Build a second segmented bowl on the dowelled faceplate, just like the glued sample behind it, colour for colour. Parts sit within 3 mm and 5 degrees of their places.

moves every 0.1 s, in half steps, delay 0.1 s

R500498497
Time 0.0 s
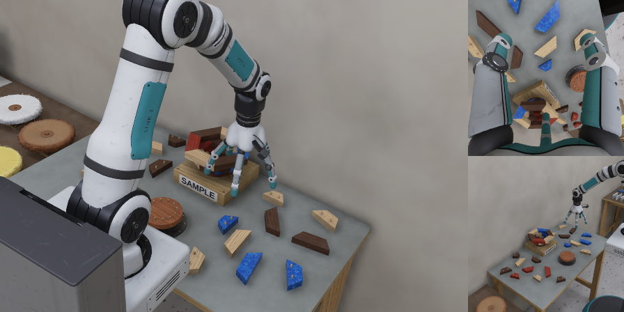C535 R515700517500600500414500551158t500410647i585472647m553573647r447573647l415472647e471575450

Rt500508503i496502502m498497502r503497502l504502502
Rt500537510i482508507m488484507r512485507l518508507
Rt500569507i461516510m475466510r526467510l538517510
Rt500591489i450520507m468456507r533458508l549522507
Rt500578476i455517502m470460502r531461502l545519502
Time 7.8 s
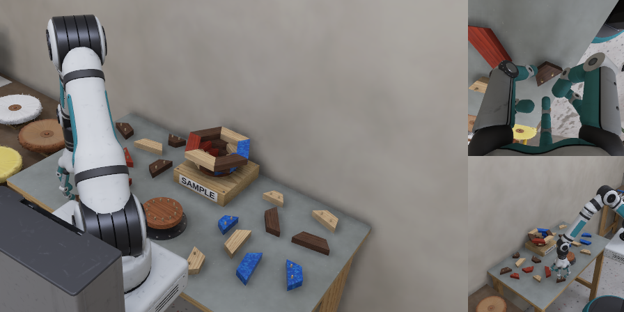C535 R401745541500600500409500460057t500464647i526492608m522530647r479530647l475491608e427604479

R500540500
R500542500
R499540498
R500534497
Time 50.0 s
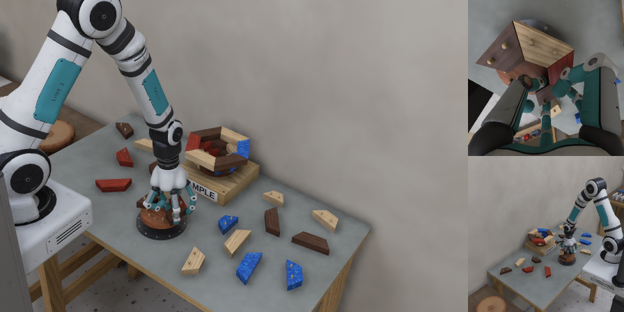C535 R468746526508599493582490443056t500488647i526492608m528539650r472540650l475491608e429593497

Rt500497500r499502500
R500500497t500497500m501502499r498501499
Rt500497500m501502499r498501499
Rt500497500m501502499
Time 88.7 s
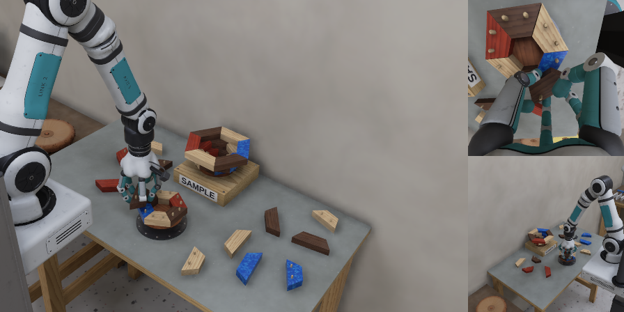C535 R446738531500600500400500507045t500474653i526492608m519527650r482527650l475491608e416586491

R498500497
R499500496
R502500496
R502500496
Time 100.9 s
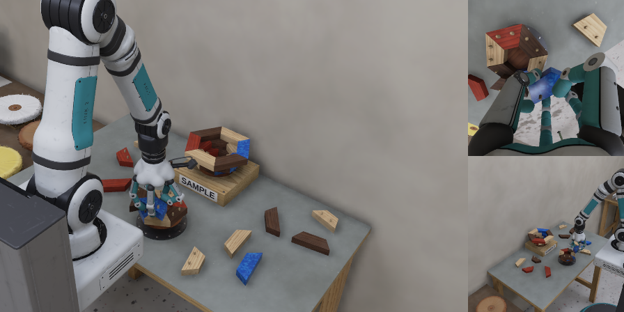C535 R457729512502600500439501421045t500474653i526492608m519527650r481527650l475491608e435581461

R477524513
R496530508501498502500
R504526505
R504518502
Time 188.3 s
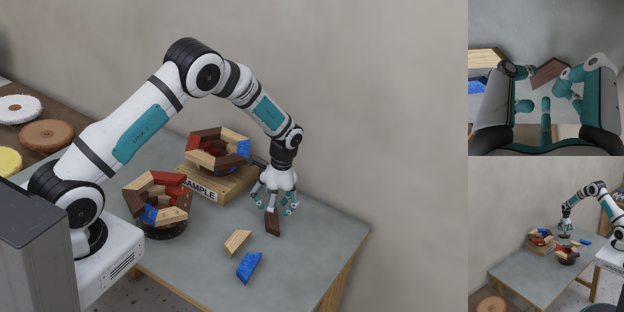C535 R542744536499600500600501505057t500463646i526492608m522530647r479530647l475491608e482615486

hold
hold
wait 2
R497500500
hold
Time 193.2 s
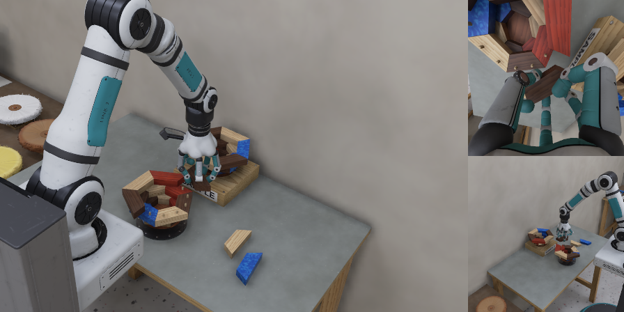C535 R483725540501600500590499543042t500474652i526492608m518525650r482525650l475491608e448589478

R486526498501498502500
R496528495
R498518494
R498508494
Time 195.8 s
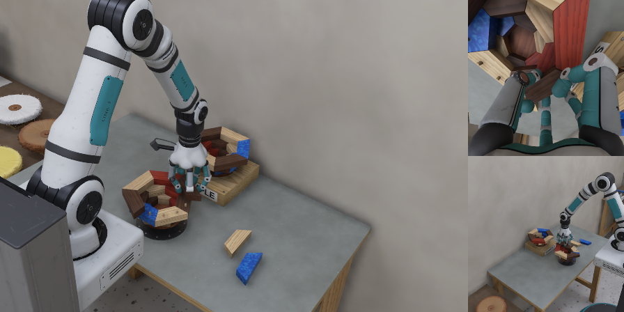C535 R478733538500600500590500544042t500475652i526492608m518526650r482525650l475491608e448591481

R500504497
R500502497
hold
hold
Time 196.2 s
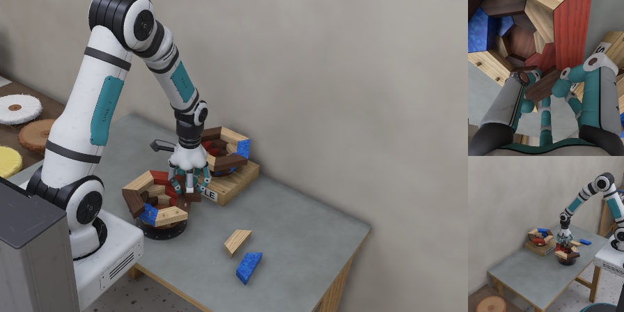C535 R478734538500600500590500544042t500475652i526492608m518526650r482526650l475491608e448591482

hold
Rt500497500m502503500r498503500
hold
Rt500497500
Rt500497500
Rt500497499m502502500r498502499
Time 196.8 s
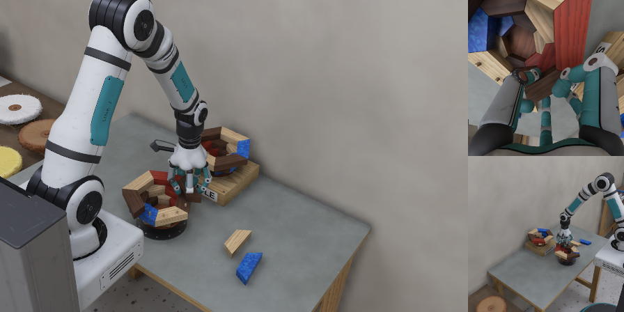C535 R478734538500600500590500544047t500472652i526492608m519528650r480528650l475491608e448591482

Rt500497499
Rt500497499
Rt500497499m502502499r498502499
Rt500497499
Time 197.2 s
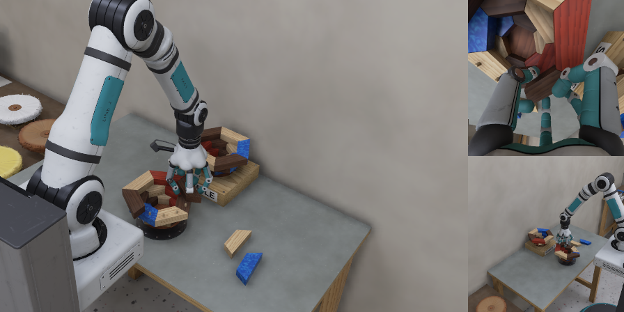C535 R478734538500600500590500544054t500468651i526492608m521530650r479530649l475491608e448591482

Rt500497499
Rt500497499m501502499r500500499
Rt500497499m501501499
Rt500498497m499498498r501499499
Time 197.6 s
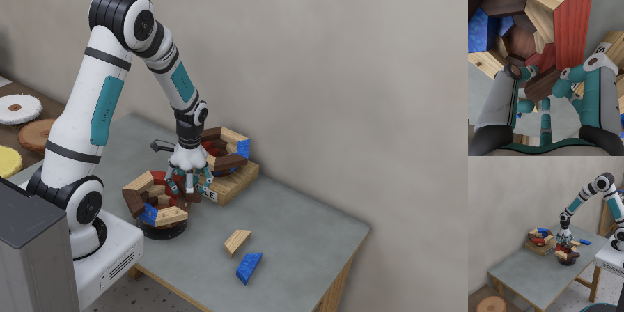C535 R478734538500600500590500544059t500464650i526492608m523532649r478531648l475491608e448591482

R500490497
R500480497t500500498
R500466497
R502458496
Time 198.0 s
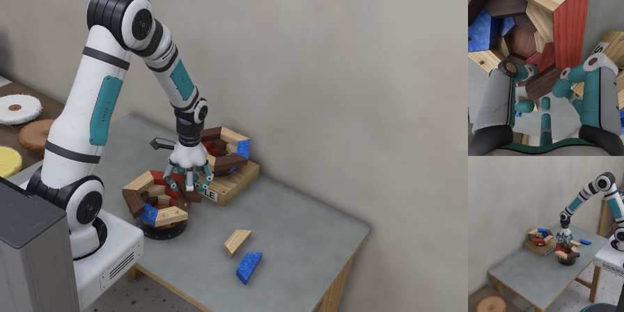C535 R478731538500600500590500544058t500463647i526492608m522530647r478530647l475491608e448591481

R512464486500508500500
R525478473500518500500
R539492463500526500500
R549502455500532500500
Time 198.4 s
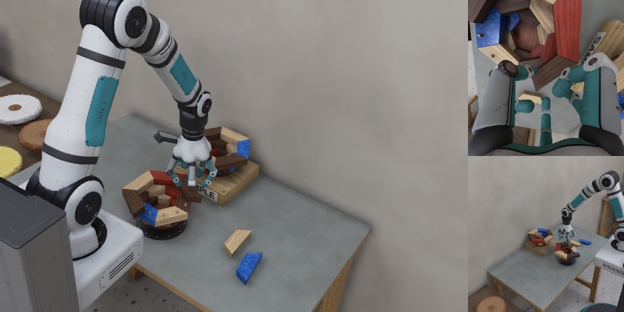C535 R481725536500600500592500539057t500463647i526492608m522530647r478530647l475491608e446588476

R557514449500538500500
R562522446500544500500
R564528446499548498500
R565534450499548498500
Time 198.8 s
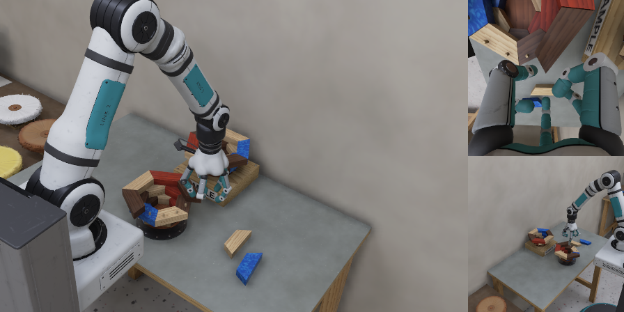C535 R492728526500600501599500512057t500463647i526492608m522530647r478530647l475491608e452588473

R564538456500548500500
R563540460500548500500
R559540465499546498500
R551538471499542498500
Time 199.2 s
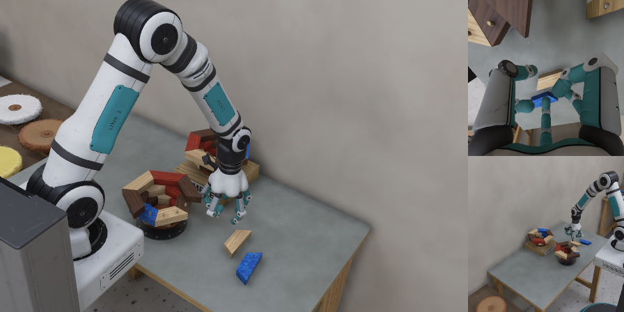C535 R506736517499600500597501476057t500463647i526492608m522530647r478530647l475491608e462592474

R541532478500534497500
R532524483502526499500
R517512489500514500500
hold
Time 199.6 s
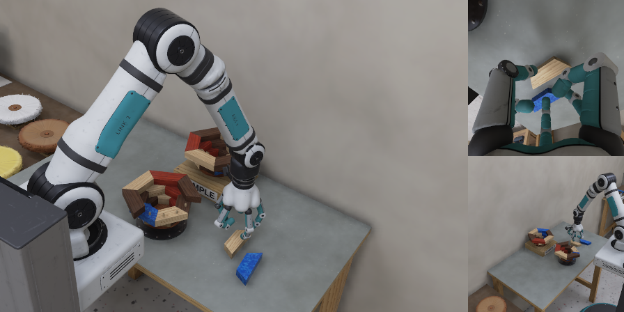C535 R516744512500600500587501450057t500463647i526492608m522530647r478530647l475491608e470597475

R499500498
hold
R499500498
R499512498
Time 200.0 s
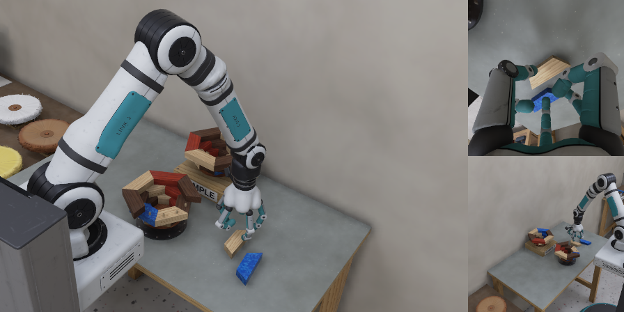C535 R516744511500600500587500450057t500463647i526492608m522530647r478530647l475491608e470598475

R499526498
R500538500
R500542500
R499540498502500499500
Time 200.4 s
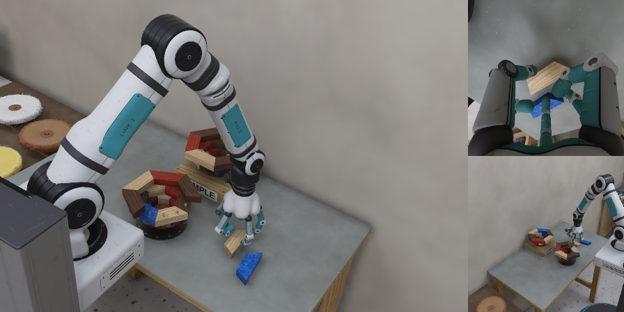C535 R516749512500600500587500450057t500463647i526492608m522530647r478530647l475491608e473601477

R498534497
R499520498
hold
R499498498
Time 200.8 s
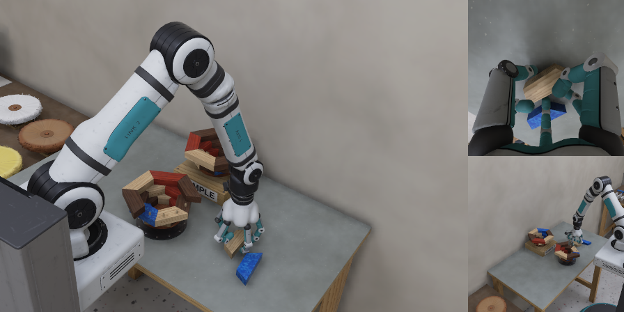C535 R516757512500600500587500450057t500463647i526492608m522530647r478530647l475491608e476605480

hold
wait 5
Rt500503501m498498501r501498501
hold
Rt500503501
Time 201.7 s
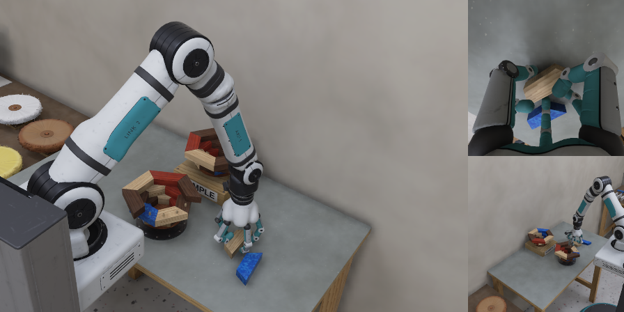C535 R516757512500600500587500450055t500465647i526492608m521529647r479529647l475491608e476605480

Rt500503501m499498501r501498501
Rt500504501m499498501r502498501
hold
Rt500504501m498498500r502498500
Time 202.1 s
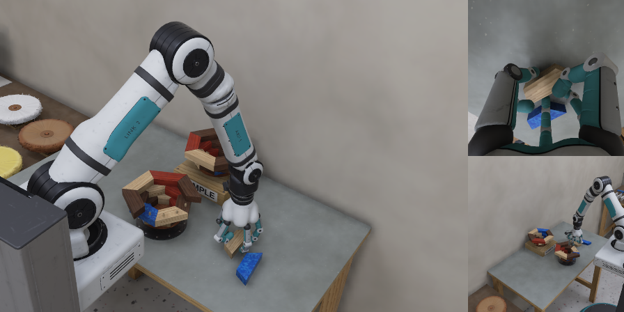C535 R516757512500600500587500450049t500469649i526492608m520527649r480527649l475491608e476605480

Rt500504501m498498500r501498500
Rr501498500
Rt500504500m499498500r501498500
Rt500504500m499498500r501498500
Rt500504500r501498500
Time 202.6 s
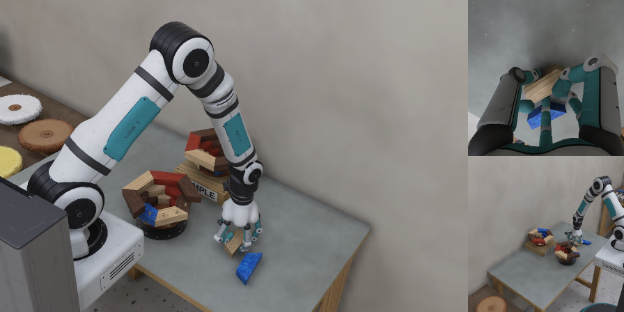C535 R516757512500600500587500450043t500473650i526492608m518525649r482525649l475491608e476605480

R499498498t500504500m499498500
R499492498t500504500r502498500
R499482498t500504500
R499470498t500504500
R496460498m499497500r501498500
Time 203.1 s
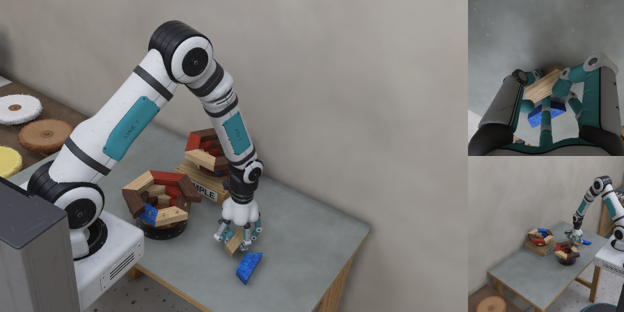C535 R516755512500600500587500450042t500474652i526492608m518525650r482525650l475491608e476604479

R484452499t500504500
R470446503500502500500
R454442505
R445440507500502500500
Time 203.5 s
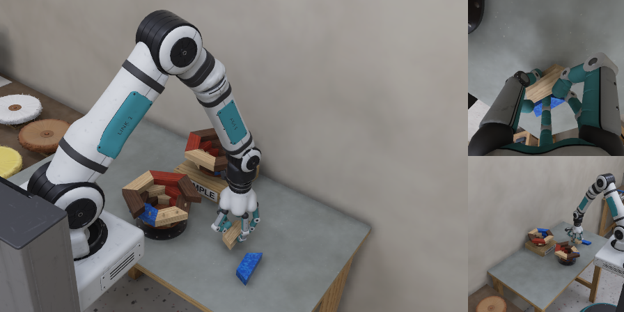C535 R514747512500600500587500450042t500474653i526492608m518525650r482526650l475491608e469598476

R436440506500504500500
R430442508
R429448509498504501500
R429454509500504503500
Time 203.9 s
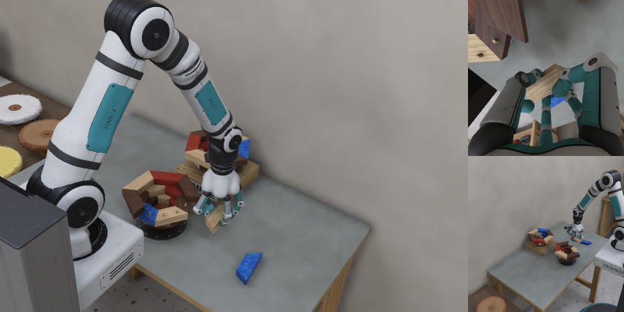C535 R500733514501600500585499448042t500474653i526492608m518525650r482526650l475491608e456589470

R433462508501504502500
R436470506500504500500
R446482506
R459494506501502502500
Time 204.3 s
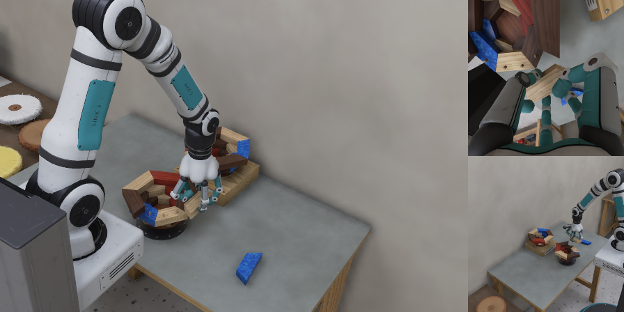C535 R485725516501600500584499445042t500474653i526492608m518525650r482526650l475491608e445583465

R475512504
R488526501
R496528501
R498518501
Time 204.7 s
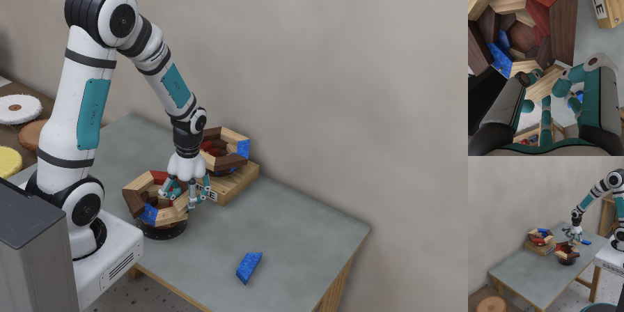C535 R479727517501600500583500444042t500474653i526492608m518525650r482526650l475491608e444583466

R497508500
hold
hold
hold
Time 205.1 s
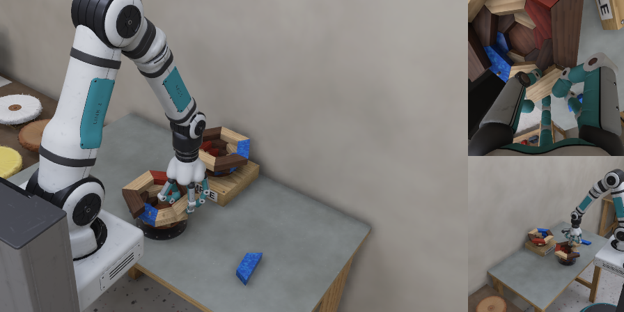C535 R479730518500600500583500444042t500474653i526492608m518525650r482526650l475491608e445584468

R496500501
R492502503
R494502502
R497502500
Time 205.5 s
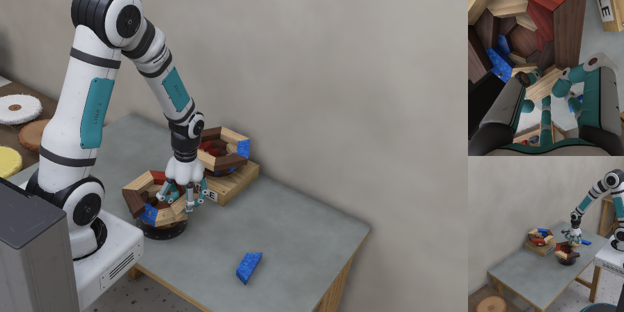C535 R477730519500600500583500444042t500474653i526492608m518525650r482526650l475491608e445585469

R499506498
R500508497
hold
hold
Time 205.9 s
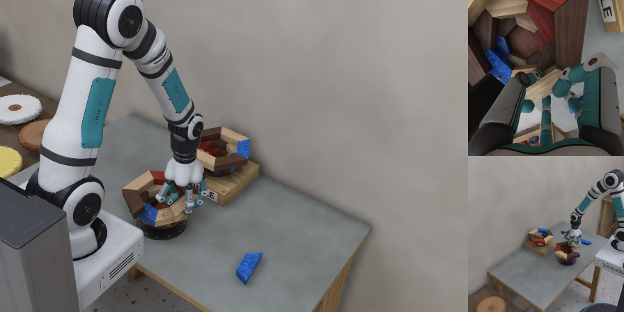C535 R477732519500600500583500444042t500475653i526492608m518525650r482526650l475491608e445585470

hold
R500502497
R500506497
hold
R500502497
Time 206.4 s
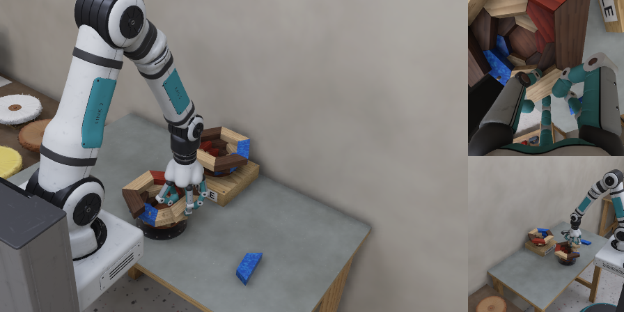C535 R477733519500600500583500444042t500475653i526492608m518525650r482526650l475491608e446586471

hold
hold
hold
Rt500497500m502503500r498503500
hold
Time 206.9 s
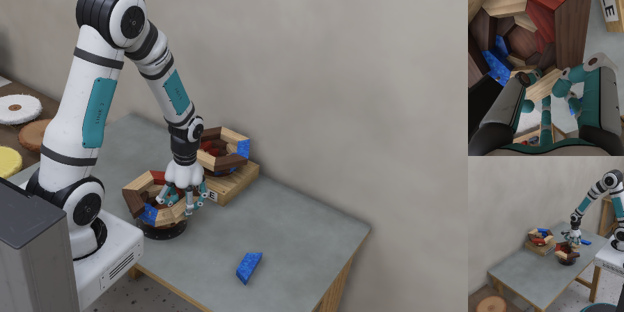C535 R477733519500600500583500444042t500475653i526492608m518525650r482526650l475491608e446586471

Rt500497500
Rt500497500
Rt500497500m502502500r498502500
Rt500497499
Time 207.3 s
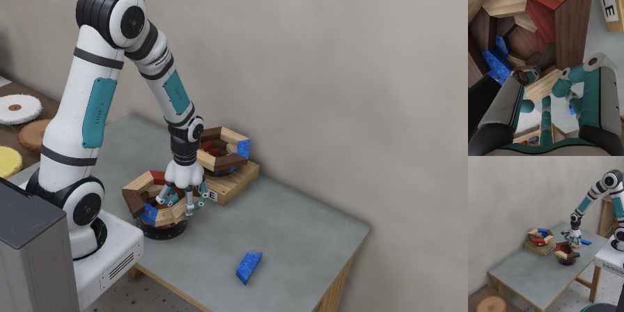C535 R477733519500600500583500444049t500471653i526492608m520528650r481529650l475491608e446586471

Rt500497499
Rt500497499m502502499r498502499
Rt500497499
Rt500497499r498502499
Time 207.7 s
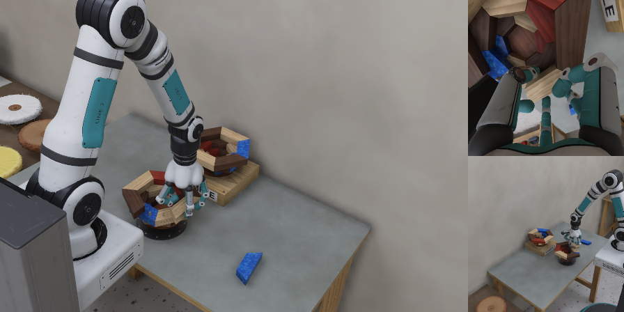C535 R477733519500600500583500444054t500467652i526492608m521530650r479530650l475491608e446586471

Rt500497499m501502499
Rt500497499m501502499r499501499
Rt500497496m499499498r501498498
R500490497t500499496m499498498r501498498
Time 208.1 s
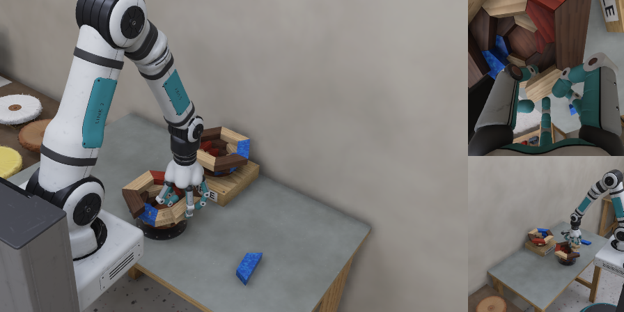C535 R477733519500600500583500444060t500464651i526492608m523532649r477532649l475491608e446586471

R500480497
R500466497
R502460496
R513466490
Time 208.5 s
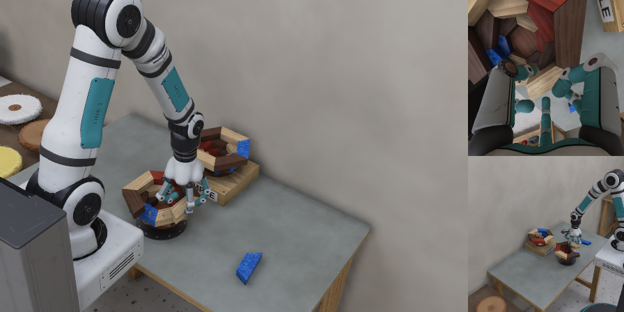C535 R477729519500600501583500444057t500463647i526492608m522530647r478530647l475491608e444584468

R527478482498498501500
R541492474498494501500
R551506468500492500500
R558518464500492500500
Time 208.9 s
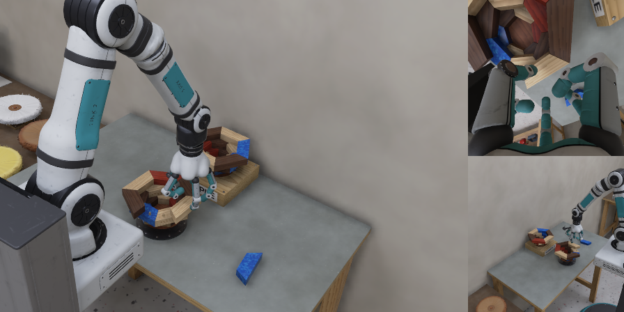C535 R482725516500600500584500446057t500463647i526492608m522530647r478530647l475491608e444583464

R563526460500492500500
R567532459499492498500
R567538456499492498500
R567542456500492497500
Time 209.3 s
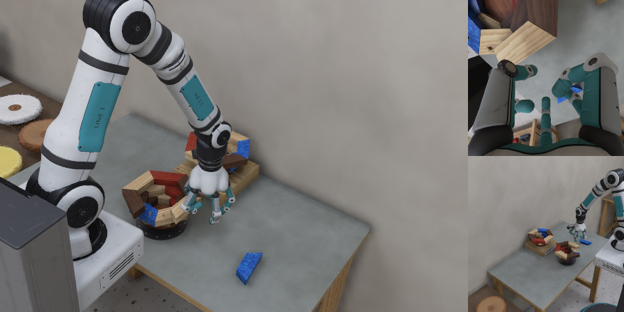C535 R493729509499600500587501451057t500463647i526492608m522530647r478530647l475491608e452585465

R564542459502492499500
R559540462500492500500
R552538466499492498500
R542532473500494497500
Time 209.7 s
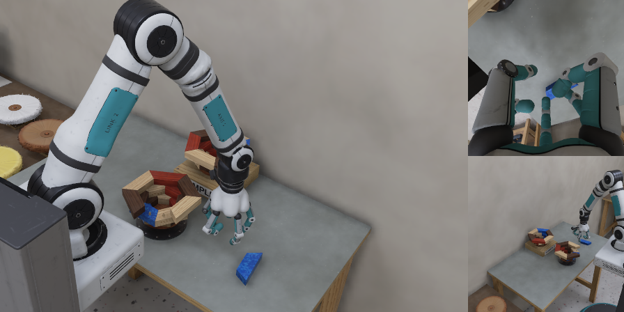C535 R509739499499600500590501457057t500463647i526492608m522530647r478530647l475491608e464591467

R531524479500496497500
R518512487499498498500
hold
hold
